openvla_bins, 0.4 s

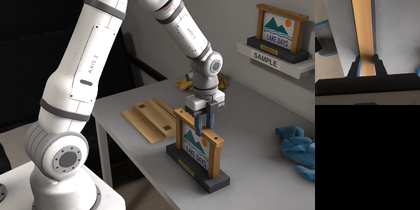R 142 76 1137, 3 87 49, 86 -28 42, 29. Base. Camera 796, -3 -87 -49

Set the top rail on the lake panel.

128 134 131 128 128 128 0 128 128 128
